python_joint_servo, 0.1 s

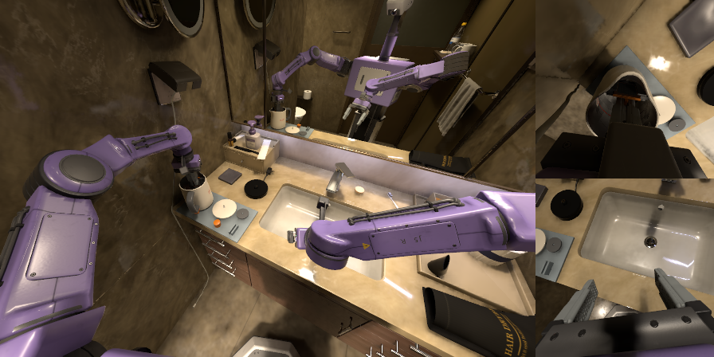R joints 125 33 57 136 45 76 81, 424 -75 973, 54 6 -84, 10 -99 0, 94. L joints 116 30 27 55 -17 -81 40, 635 386 948, 1 0 -100, 25 -97 0, 5. Torso joints 750. Base. Head 7 43. Camera 130 9 1472, 73 9 -68, 12 -99 0
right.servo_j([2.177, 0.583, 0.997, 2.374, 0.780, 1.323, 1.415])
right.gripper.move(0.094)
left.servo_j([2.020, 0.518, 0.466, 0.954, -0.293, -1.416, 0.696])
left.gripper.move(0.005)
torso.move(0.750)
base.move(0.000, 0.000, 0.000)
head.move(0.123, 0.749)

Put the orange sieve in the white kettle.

right.servo_j([2.175, 0.581, 0.997, 2.367, 0.784, 1.321, 1.411])
left.servo_j([2.001, 0.512, 0.470, 0.935, -0.283, -1.426, 0.691])
left.gripper.move(0.000)
head.move(0.120, 0.749)
